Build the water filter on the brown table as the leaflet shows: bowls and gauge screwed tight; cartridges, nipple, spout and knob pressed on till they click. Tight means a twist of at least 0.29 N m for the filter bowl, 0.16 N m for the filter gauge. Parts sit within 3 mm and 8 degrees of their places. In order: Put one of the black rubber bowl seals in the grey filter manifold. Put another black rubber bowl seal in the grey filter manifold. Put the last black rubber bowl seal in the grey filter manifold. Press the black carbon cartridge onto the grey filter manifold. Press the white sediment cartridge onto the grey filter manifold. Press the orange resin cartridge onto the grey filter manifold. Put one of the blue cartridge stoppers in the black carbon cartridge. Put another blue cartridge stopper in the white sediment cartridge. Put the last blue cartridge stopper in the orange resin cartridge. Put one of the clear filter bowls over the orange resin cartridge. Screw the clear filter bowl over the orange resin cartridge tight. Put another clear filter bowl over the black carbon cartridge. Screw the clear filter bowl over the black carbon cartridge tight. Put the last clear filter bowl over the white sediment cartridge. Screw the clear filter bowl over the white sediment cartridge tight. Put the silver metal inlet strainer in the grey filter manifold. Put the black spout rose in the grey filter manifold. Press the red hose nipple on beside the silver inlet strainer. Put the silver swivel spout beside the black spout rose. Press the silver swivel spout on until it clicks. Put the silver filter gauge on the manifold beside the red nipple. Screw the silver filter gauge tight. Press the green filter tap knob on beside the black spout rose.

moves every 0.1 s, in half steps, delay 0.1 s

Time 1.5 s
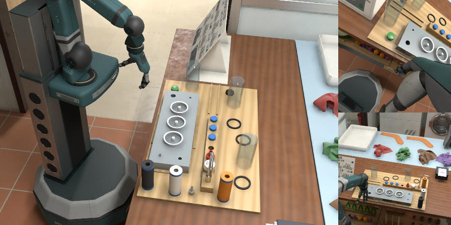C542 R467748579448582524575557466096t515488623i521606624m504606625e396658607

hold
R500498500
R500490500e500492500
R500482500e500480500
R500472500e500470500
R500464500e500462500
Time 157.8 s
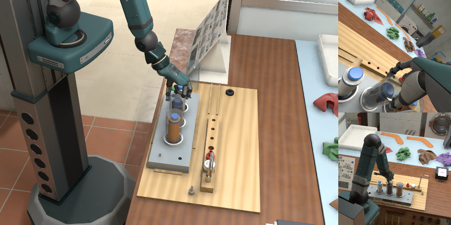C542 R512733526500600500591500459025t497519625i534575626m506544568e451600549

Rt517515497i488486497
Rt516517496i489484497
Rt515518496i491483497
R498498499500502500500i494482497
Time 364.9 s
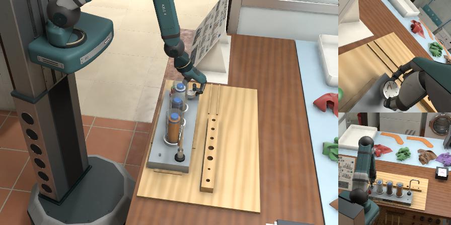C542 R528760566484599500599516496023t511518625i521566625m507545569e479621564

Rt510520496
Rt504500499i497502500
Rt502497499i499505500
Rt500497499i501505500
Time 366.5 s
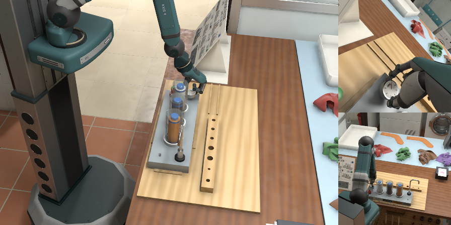C542 R528760566484599500599516496017t503522625i530563625m507545569e479620564

Rt515515497i491485494
Rt515517496i493485494
Rt513518496i494484495
Rt512519496
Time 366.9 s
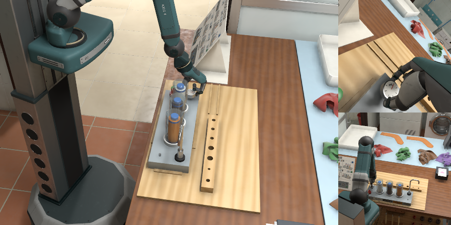C542 R528760566484599500599516496023t511518625i520566625m507545569e479621564

Rt505500500i496501500
Rt503498499i498504500
Rt501496499i499505500
Rt497498500i503503500
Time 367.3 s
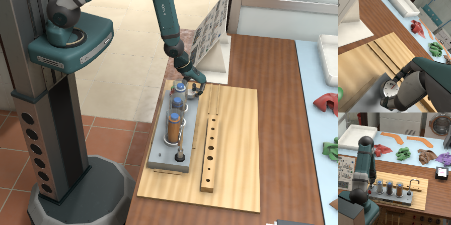C542 R528760566484599500599516496027t517516625i515569625m507545569e479621564

Rt490500500i511500500
Rt483504500i516496500
Rt483507500i516493500
Rt490509500i508492499
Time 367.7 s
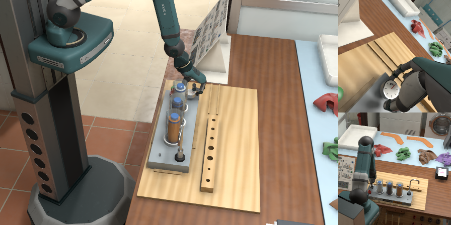C542 R528760566484599500599516496027t505516625i528569625m507545569e479620564

Rt501513500i499488498
Rt509517499i492484496
Rt511517498i491483495
Rt514512499i492486495
Rt514511499i491486495
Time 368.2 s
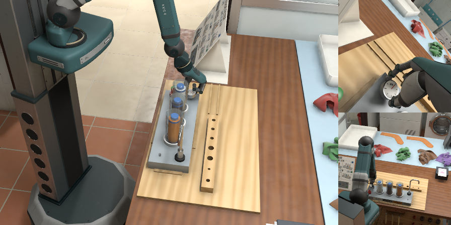C542 R528760566484599500599516496014t500525625i533562625m507545569e479620564

Rt515511498i490486494
Rt515513497i490486494
Rt516514497i491486494
Rt516516496i492485494
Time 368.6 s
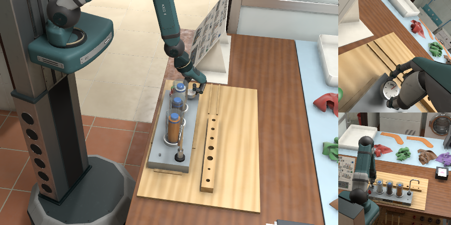C542 R528760566484599500599516496019t504521625i528564625m507545569e479621564

Ri493485494
Rt513519496i495484495
Ri497484495
Rt504499499i497503500
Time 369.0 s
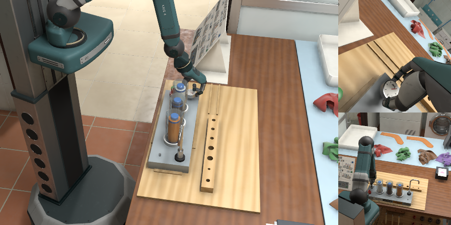C542 R528760566484599500599516496024t515517625i517566625m507545569e479621564

Rt503496499i499505500
Rt500496499i502505500
Rt493499500i508502500
Rt485503500i515498500
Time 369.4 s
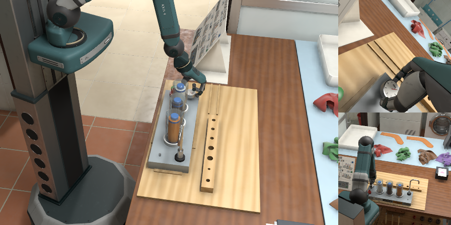C542 R528760566484599500599516496029t517514624i516571625m507545569e479620564

Rt482506500i517494500
Rt487508500i512493500
Rt497511500i503490499
Rt506515500i494485497
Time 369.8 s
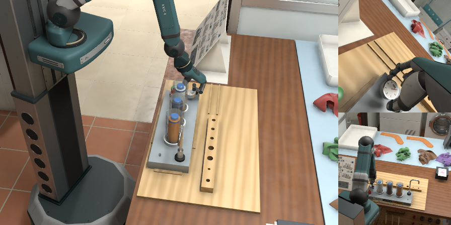C542 R528760566484599500599516496022t500519624i533566625m507545569e479620564

Rt511517499i490483495
Rt513512500
Rt514512499i491486495
Ri491486494
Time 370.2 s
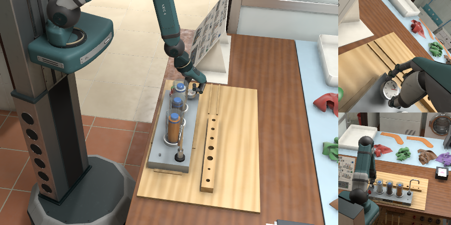C542 R528760566484599500599516496015t501524625i532562625m507545569e479620564

R498502499t514513497i490486494
Rt514514497i490486494
Rt515515496i491485494
Rt514517496i493484494
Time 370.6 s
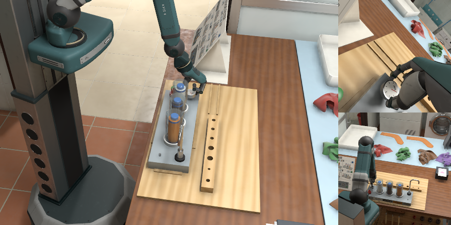C542 R528760566484599500599516496020t506520625i526565625m507545569e479621564

Rt513518496i495484495
Ri497484495
Rt504500499i497501500
Rt502497499i498504500
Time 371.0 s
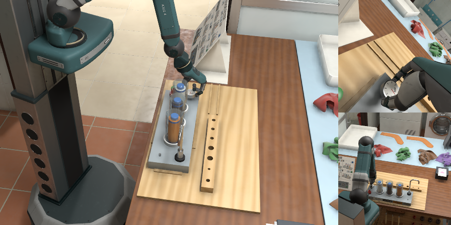C542 R528760566484599500599516496024t516517625i517566625m507545569e479621564

Rt500497500i499505500
Rt495498500i505503500
Rt488501500i512500500
Rt482505500i517495500
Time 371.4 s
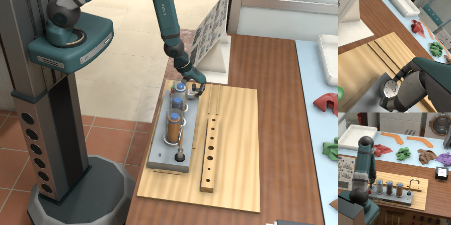C542 R528760566484599500599516496029t517514624i516571625m507545569e479621564

Rt484507500i515493500
Rt493509500i507491499
Rt503514500i497487498
Rt510517499i491483496
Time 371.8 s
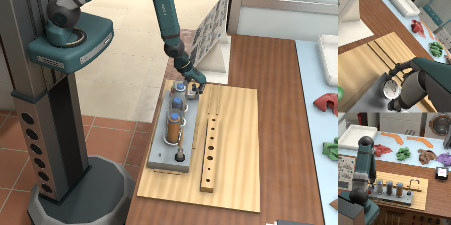C542 R528760566484599500599516496020t498520625i534565625m507545569e479621564

Rt514512499i491485495
Ri491485495
Rt514511499i491486495
Rt514513498i490486494
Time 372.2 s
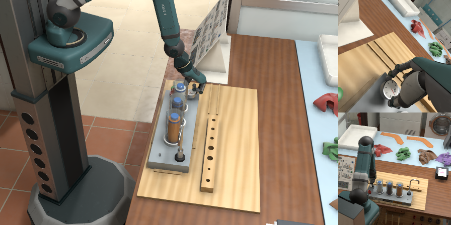C542 R528760566484599500599516496016t502523625i532562625m507545569e479621564

Rt515514497i490486494
Rt515515497i490486494
Rt515516496i492485494
Rt514518496i494484494
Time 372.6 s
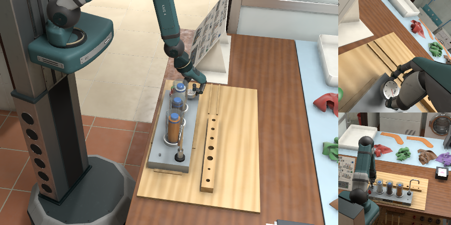C542 R528760566484599500599516496021t507519625i524565625m507545569e479621564

Ri497483495
Rt505500500i496500500
Rt503498499i498503500
Rt502496499i499504500
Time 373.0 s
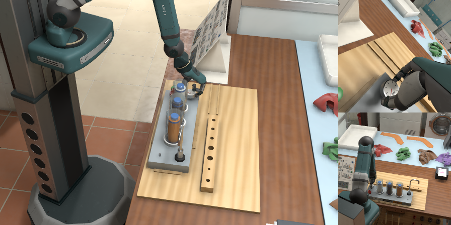C542 R528760566484599500599516496024t516517625i516567625m507545569e479621564

Rt499497500i503503500
Rt491499500i509501500
Rt484503500i515497500
Rt482507500i517494500
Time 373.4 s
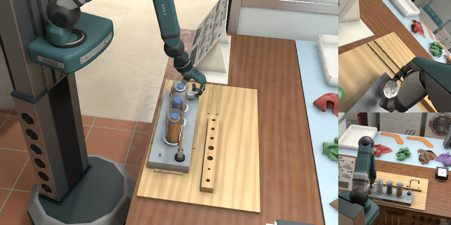C542 R528760566484599500599516496030t515514625i518571625m507545569e479621564

Rt489509500i511492500
Rt499512500i501489498
Rt508516499i492484496
Rt511517498i490483494
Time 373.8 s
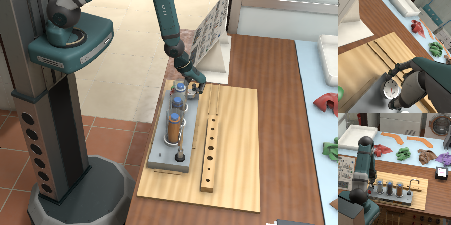C542 R528760566484599500599516496017t499523625i534563625m507545569e479621564

Rt513512499i491485495
Rt514511499
Rt514511499i490486495
Rt515512498i490486494
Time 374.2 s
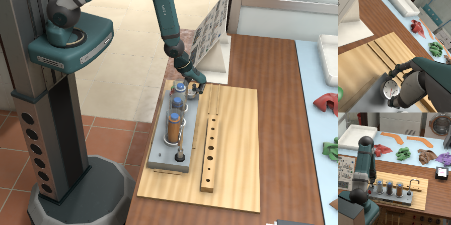C542 R528760566484599500599516496016t502523625i532563625m507545569e479621564

Rt515514497i490486494
Rt515515496i491485494
Rt514517496i492484494
Rt513518496
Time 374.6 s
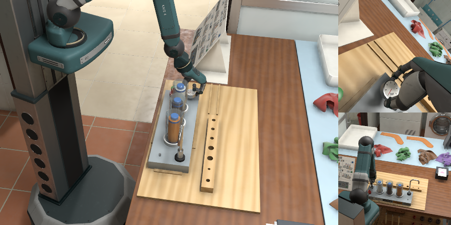C542 R528760566484599500599516496023t510518625i521566625m507545569e479621564

Ri498483495
Rt504500499i498502500
Rt502497499i499505500
Rt500496499i501505500
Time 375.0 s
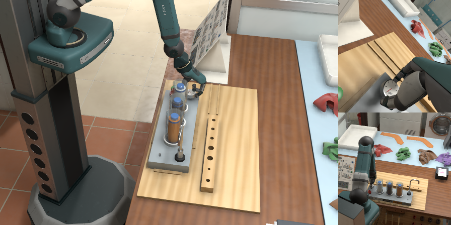C542 R528761566484599500599516496025t517516625i515568625m507545569e479621564

Rt494498500i507502500
Rt486501500i513499500
Rt482506500i517494500
Rt485508500i513493500
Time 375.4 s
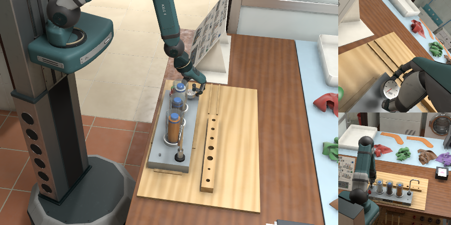C542 R528760566484599500599516496028t508515624i525570625m507545569e479621564

Rt495510500i505491499
Rt505514500i496486497
Rt511517499i491483495
Rt513512500
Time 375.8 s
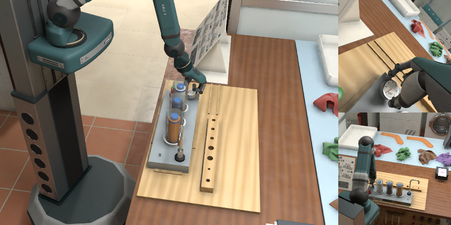C542 R528760566484599500599516496015t500524625i534562625m507545569e479621564

Rt513512499i490486495
Rt514512499
Rt514512497i490486494
Rt514514497i490485494
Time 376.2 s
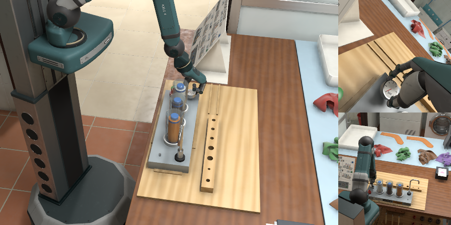C542 R528760566484599500599516496017t503522625i530563625m507545569e479621564

Rt515515496i491485494
Rt514517496i492485494
Rt513518496i494484495
Rt511519496
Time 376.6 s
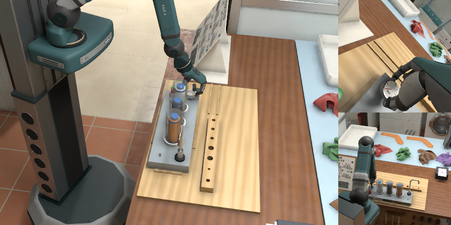C542 R528760566484599500599516496023t512518625i520566625m507545569e479621564

Rt504500499i496501500
Rt502497499i498503500
Rt501496500i499504500
Rt497498500i504503500
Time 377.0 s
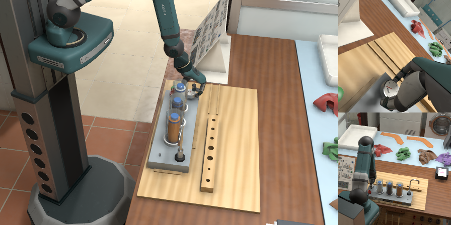C542 R528760566484599500599516496027t517515624i515569625m507545569e479621564

Rt489500500i511500500
Rt483504500i517496500
Rt483507500i516494500
Rt491509500i508492499
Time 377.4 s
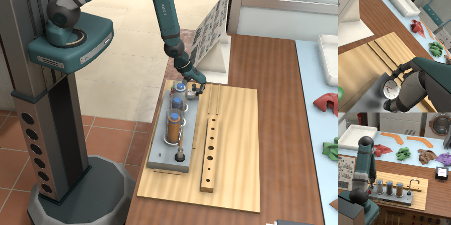C542 R528760566484599500599516496027t504516625i529569625m507545569e479621564

Rt502513500i499488498
Rt509517499i492484496
Rt511517498i491483495
Rt513512499i491485495
Rt514511499i491486495
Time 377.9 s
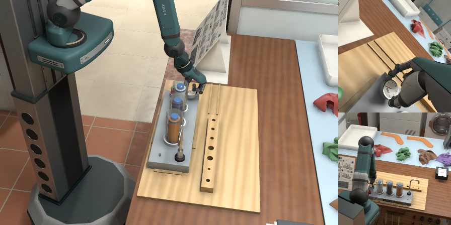C542 R528760566484599500599516496014t500525624i533562625m507545569e479621564

Rt514511498i489486494
Rt515513497
Rt515514497i490486494
Rt515516496i492485494
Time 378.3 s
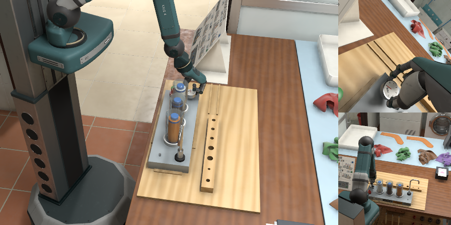C542 R528760566484599500599516496019t504521625i528564625m507545569e479621564

Rt515517496i493484494
Ri495484495
Rt510519496
Rt504499499i498503500
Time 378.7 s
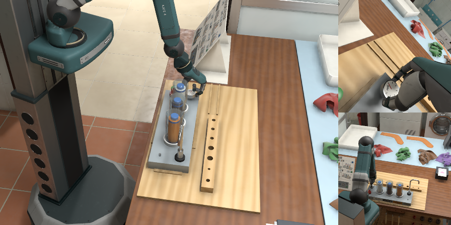C542 R528761566484599500599516496024t514517625i517566625m507545569e479621564

Rt502496499i500505500
R500500500t499496500i502505500
Rt492498500i508502500
Rt484502500i514498500
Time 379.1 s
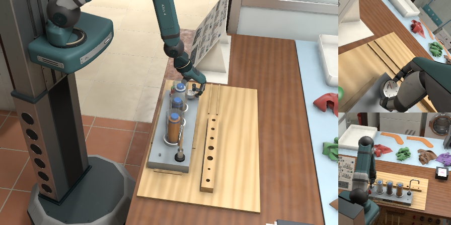C542 R528760566484599500599516496029t518515624i515571625m507545569e479621564

Rt482507500i517494500
Rt487508500i512492500
Rt497511500i503489499
Rt507515500i494485497
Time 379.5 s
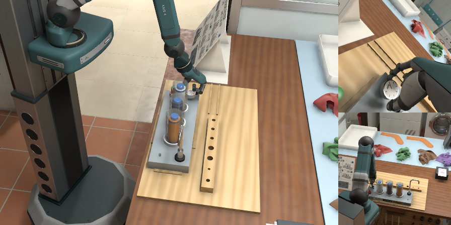C542 R528761566484599500599516496020t498520624i534565625m507545569e479621564

Rt511518498i490483495
Rt514512499i491486495
Ri491486495
Rt514512499i491486495
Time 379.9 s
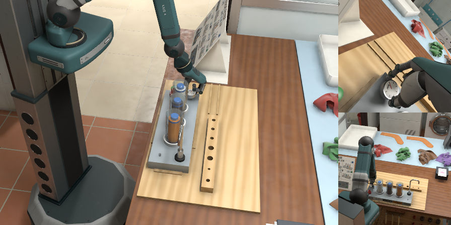C542 R528761566484599500599516496014t500524624i532562625m507545569e479621564

Rt514513498i490486494
Rt515514497
Rt515516496i491485494
Rt515517496i493485494
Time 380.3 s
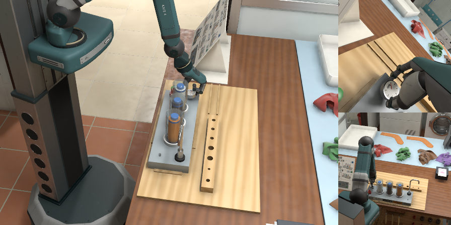C542 R528761566484599500599516496020t506520625i526565625m507545569e479621564

Ri494484495
Rt511520496i497484495
Rt504500499i497501500
Rt502497499i499504500
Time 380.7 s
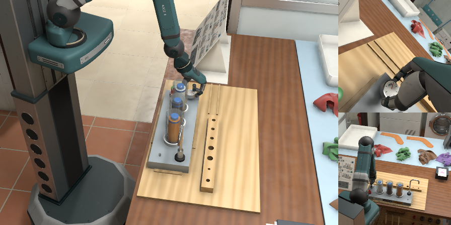C542 R528761566484599500599516496024t516517625i516566625m507545569e479621564

Rt501496499i500505500
Rt496498500i505503500
Rt488501500i512500500
Rt482505500i517495500
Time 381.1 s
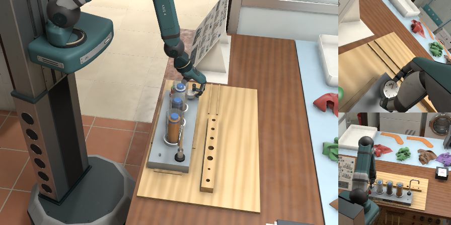C542 R528761566484599500599516496030t517514624i516571625m507545569e479621564

Rt484507500i515493500
Rt493509500i507491499
Rt503514500i497487498
Rt510518499i491484496
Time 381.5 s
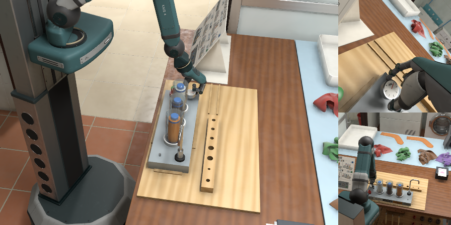C542 R528761566484599500599516496020t498520624i534565625m507545569e479621564

Rt514513499i491485495
hold
Rt514512499i491486495
Rt514513498i490486494
